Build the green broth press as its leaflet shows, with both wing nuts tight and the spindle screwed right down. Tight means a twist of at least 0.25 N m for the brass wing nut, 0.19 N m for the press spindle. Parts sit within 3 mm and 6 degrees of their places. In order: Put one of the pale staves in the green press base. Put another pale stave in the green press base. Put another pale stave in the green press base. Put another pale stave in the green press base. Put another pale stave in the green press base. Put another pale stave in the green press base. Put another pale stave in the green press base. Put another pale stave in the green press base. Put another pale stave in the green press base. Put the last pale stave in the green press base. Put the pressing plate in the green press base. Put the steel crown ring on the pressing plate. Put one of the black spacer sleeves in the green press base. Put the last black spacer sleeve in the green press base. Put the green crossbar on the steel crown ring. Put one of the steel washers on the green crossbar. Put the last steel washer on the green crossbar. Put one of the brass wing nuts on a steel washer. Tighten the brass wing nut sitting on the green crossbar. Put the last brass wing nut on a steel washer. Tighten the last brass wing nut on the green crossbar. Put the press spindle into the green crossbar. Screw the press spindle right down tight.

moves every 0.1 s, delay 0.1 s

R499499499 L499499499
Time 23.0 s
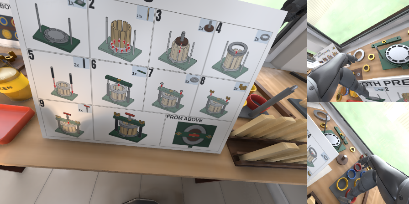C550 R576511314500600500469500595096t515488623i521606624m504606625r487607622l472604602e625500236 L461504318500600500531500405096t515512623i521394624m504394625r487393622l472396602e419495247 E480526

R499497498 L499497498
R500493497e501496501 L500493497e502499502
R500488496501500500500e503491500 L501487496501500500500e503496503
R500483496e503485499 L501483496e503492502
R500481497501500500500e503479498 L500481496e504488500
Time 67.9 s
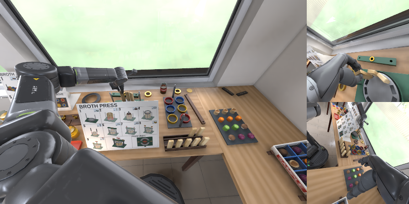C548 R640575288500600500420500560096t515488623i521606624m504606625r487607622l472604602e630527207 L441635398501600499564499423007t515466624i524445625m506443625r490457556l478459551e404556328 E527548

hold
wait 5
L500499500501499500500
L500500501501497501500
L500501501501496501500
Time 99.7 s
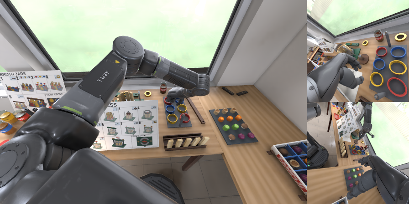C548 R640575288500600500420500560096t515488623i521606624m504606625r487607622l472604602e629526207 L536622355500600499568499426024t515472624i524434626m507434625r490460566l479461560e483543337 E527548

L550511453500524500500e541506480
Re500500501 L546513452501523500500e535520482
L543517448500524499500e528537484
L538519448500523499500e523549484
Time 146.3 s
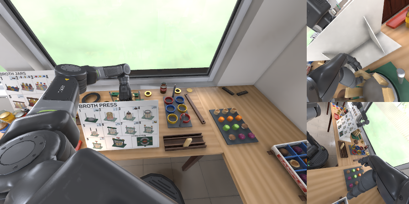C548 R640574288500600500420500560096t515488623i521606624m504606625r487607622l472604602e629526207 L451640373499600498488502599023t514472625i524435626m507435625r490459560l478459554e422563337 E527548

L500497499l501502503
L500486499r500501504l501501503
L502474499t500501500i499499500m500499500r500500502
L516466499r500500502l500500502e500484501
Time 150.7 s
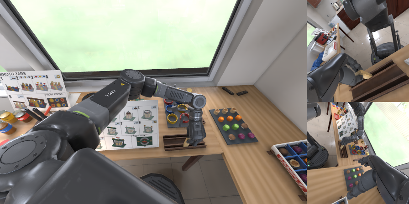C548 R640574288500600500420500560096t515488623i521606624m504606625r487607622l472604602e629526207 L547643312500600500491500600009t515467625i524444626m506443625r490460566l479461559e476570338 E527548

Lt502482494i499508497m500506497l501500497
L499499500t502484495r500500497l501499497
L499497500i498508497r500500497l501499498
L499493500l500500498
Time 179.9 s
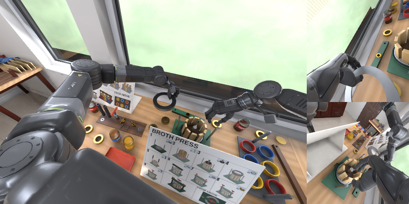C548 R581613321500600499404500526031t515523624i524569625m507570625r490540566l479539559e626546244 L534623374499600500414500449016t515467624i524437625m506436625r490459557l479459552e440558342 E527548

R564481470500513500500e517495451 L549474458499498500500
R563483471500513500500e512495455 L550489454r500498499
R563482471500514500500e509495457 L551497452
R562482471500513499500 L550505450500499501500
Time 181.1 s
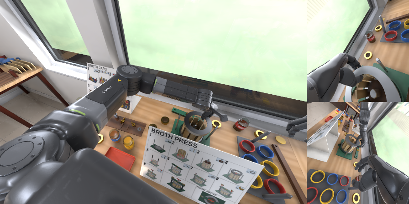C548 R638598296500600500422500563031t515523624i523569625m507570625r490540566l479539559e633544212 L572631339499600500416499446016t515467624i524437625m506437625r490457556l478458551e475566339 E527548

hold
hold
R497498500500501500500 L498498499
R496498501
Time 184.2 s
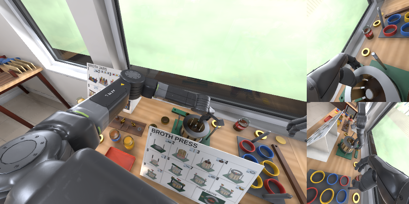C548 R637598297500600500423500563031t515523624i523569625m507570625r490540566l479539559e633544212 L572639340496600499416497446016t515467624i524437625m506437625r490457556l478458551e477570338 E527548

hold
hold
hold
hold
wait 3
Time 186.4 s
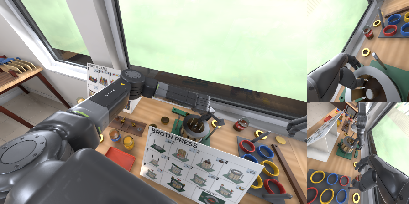C548 R637598297500600500423500563031t515523624i523569625m507570625r490540566l479539559e632544212 L572639340496600499416496446035t515478625i524428625m506428626r490461564l479461559e477569338 E527548

L498478499l500500501
L498463499r500499501
L494453500500501499500r500499501
L487453502500504499500e485472508
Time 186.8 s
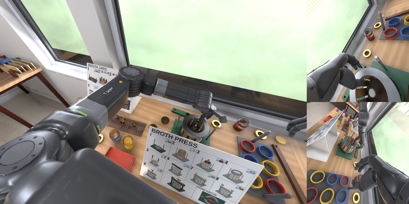C548 R637598296500600500423500563031t515523624i523569625m507570625r490540566l479539559e632544212 L572629339496600499416497446035t515478625i524428625m506428626r490460566l479461560e474563339 E527548

L474463504500507500500t500499500i500501500m500501500
L459477507500512500500
L446490509500516500500
L436499511499519500500
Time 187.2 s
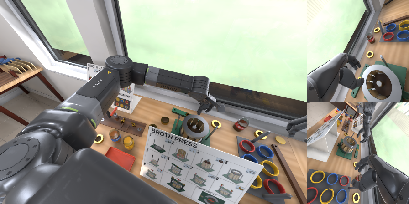C548 R637598297500600500423500563031t515523624i523569625m507570625r490540566l479539559e632545212 L560617342497600500410497457033t515477625i524429625m506429625r490460566l479461560e458557343 E527548

L432504511499520500500e432497499
L430507512499521500500e430498493
L430507512499522500500e432500487
L430506512499521500500e436503482
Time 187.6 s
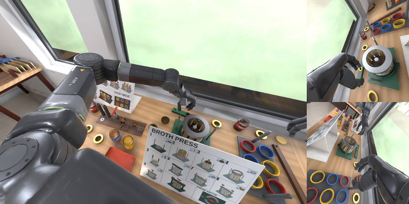C548 R638598296500600500423500563031t515523624i523569625m507570625r490540566l479539559e633544212 L535618346497600501402497482033t515477625i524429625m506429625r490460566l479461560e431556341 E527548

L429507512499521500500e442503479
L429507512499521500500e448503477
L430506512499522499500
L430507512499522500500
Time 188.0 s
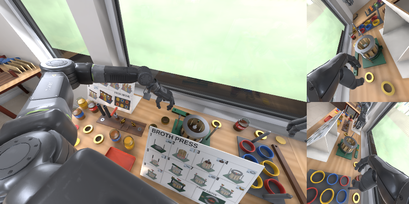C548 R638598296500600500423500563031t515523624i523569625m507570625r490540566l479539559e633545212 L508620351498600501401498511033t515477625i524429625m506429625r490460566l479461560e410557332 E527548

L430507512499522500500
L429507513499521500500
L430507512499521500500
R499499499 L430507512499521500500
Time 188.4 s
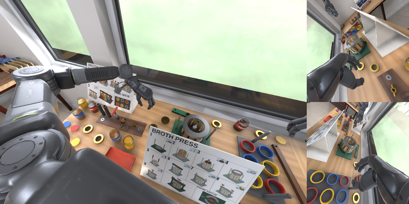C548 R638598297500600500423500563031t515523624i523569625m507570625r490540566l479539559e633544212 L481623356499600501408499539033t515477625i524429625m506429625r490460566l479461560e398559323 E527548

L429507512499522500500e486497487
L429507512500522500500e491496492
L430507512500521501500
L430507512499521501500
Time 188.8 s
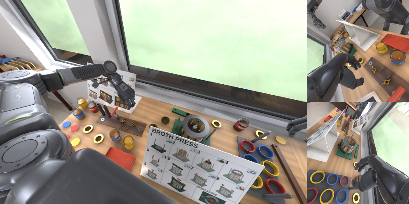C548 R638598297500600500423500563031t515523624i523569625m507570625r490540566l479539559e633545212 L454626360501600501423500564033t515477625i524429625m506429625r490460566l479461560e394558319 E527548

L430507512499521501500
L429507512499522501500
L439509510500519501500
L460512507500513501500
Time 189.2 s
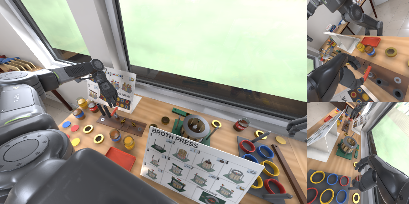C548 R638598296500600500423500563031t515523624i523569625m507570625r490540566l479539559e633545212 L426628365501600500444500583033t515477625i524429625m506429625r490460566l479461560e394559319 E527548

L479512503500507501500
L492507501
hold
hold
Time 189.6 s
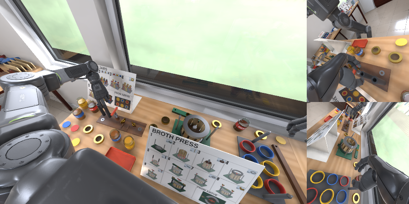C548 R638598296500600500423500563031t515523624i523569625m507570625r490540566l479539559e633545212 L419632367501600500452500587033t515477625i524429625m506429625r490460566l479461560e395560320 E527548

hold
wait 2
L501500499
hold
L501499499
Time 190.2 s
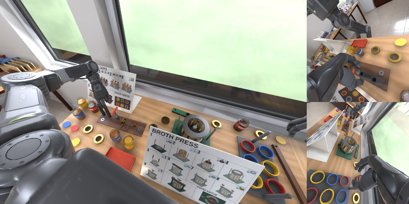C548 R638598296500600500423500563031t515523624i523569625m507570625r490540566l479539559e633545212 L419633367500600500451500587033t515477625i524429625m506429625r490460566l479461560e396560320 E527548

hold
hold
L500506499
L501513499
L501516499499500501500
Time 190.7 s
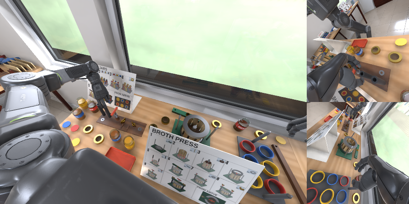C548 R638598297500600500423500563031t515523624i523569625m507570625r490540566l479539559e633545212 L419634367500600500451500587033t515477625i524429625m506429625r490460566l479461560e396561321 E527548

L500514500t500496500i500502500m500503500
Lt500494500i500504500m500505500
L500503499t500494500i500504500m500505500
Lt500494500i500504500m500505500
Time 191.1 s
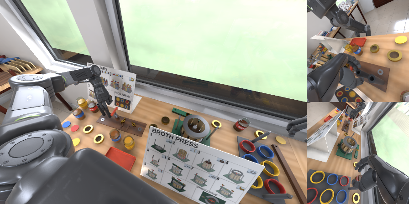C548 R638598296500600500423500563031t515523624i523569625m507570625r490540566l479539559e633545212 L419639367500600499452501587025t515473625i524432625m506433626r490460566l479461560e398563322 E527548

Lt500495500i500504500m500505500
Lt500495500i500504501m500505500
Li500504500m500506499
Lt500500499i500506500m500500499
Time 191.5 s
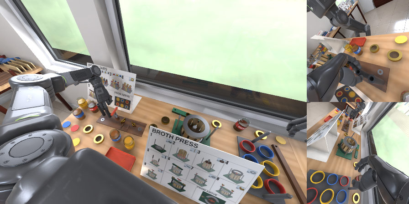C548 R638598297500600500423500563031t515523624i523569625m507570625r490540566l479539559e633545212 L419639367500600499451500587016t515468625i524437626m506438626r490460566l479461560e398563322 E527548

Lt500496499i500502499m500502499
Lt501490497i499503499m500504499r500500499l500500499
Lt501485496i499504498m500506498r500500497l500500497
Ll501500497
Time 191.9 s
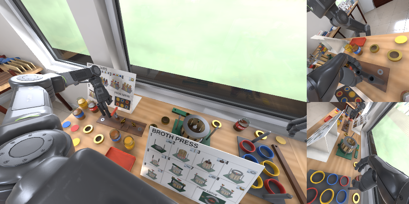C548 R638598296500600500423500563031t515523624i523569625m507570625r490540566l479539559e633545212 L419639367500600499451500587015t515468625i524438626m506439626r490460566l479461559e398563322 E527548

L500498499t501488497i499506499r500500497
L500496499r500500497l501499498
L500492499r500500497l500500498e498493498
L500485500
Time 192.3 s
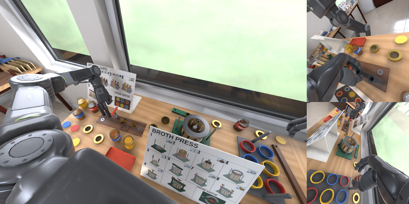C548 R638598296500600500423500563031t515523624i523569625m507570625r490540566l479539559e633545212 L419639366500600499451500587014t515467625i524438626m506439626r490460562l479460556e397562321 E527548

L500477500i499506498r500500497l500500498
L501466499
L502457498500499500500
L508451496500496500500r500499498l500499498
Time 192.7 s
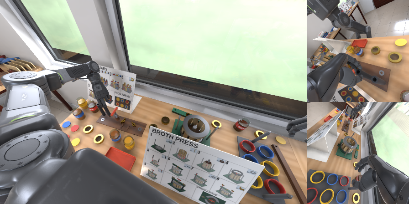C548 R638598296500600500423500563031t515523624i523569625m507570625r490540566l479539559e633545212 L419629367500600500451500587014t515467625i524439626m506439626r490460559l479460553e395558319 E527548

L519450494500493500500
L535453490500487500500
L548459486500481500500r499499499l500499499
L556464483500478500500
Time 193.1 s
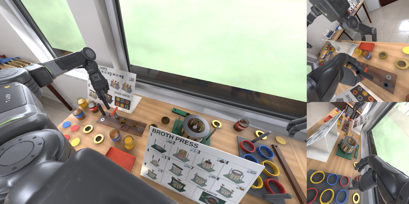C548 R638598297500600500423500563031t515523624i523569625m507570625r490540566l479539559e634545212 L429610364499600500441500580014t515467625i525439626m506439626r491459557l479459552e391554316 E527548

L559466482500477499500t502486495i498507497m500507497r499499499
L561471482500476499500t502484495m500508497r500498499
Re499500500 L564475481500476499500e500494500
L565481481500477499500i498508498e504494505
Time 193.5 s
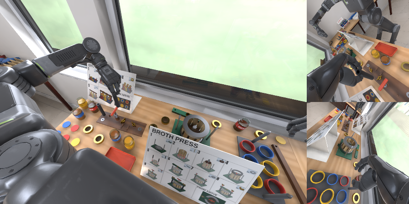C548 R638598297500600500423500563031t515523624i523569625m507570625r490540566l479539559e633544212 L452598358499600500419499558013t515467625i524438625m506439626r490457556l478458551e389552314 E527548

L568484480500476499500
L568487480500476499500
L568489480500476499500
L569490480500476499500
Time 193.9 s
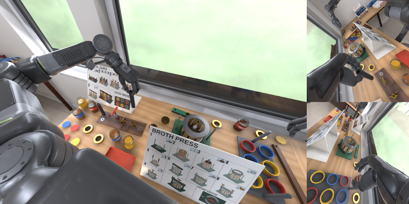C548 R638598297500600500423500563031t515523624i523569625m507570625r490540566l479539559e633544212 L478592350499600500405499530013t515467625i524438626m506439626r490457556l478458551e394550319 E527548

L569492481500476499500
L569494481500477499500e536490529
L569497481501477499500e545486531
L569499481501477499500e553484531
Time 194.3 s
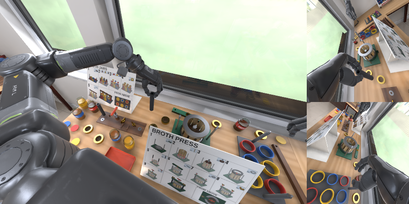C548 R638598297500600500423500563031t515523624i523569625m507570625r490540566l479539559e633544212 L504589343499600499400499498013t515467625i524438626m506439626r490457556l478458551e408547330 E527548

L570500481501476499500e563488531
Re500502500 L569500481501476499500e571488527
L570501481501476499500e578488522
L570502481501477499500e584489514
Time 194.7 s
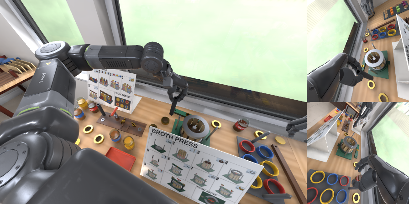C548 R638598297500600500423500563031t515523624i523569625m507570625r490540566l479539559e633545212 L531590336499600499406499467013t515467625i524438626m506439626r490457556l478458551e434543341 E527548

L570500481501477499500e587490506
L568501481501476499500e589491496
L568500481501476499500e589493487
L568501481501477500500e587495478
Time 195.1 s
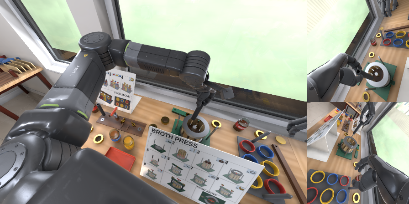C548 R637598296500600500423500563031t515523624i523569625m507570625r490540566l479539559e633545212 L558590329500600499421499439013t515467625i524438626m506439626r490457556l478458551e467538341 E527548

L565502482501478500500e582498471
L548506487501483500500
L527511492501490499500
L510509497501496499500
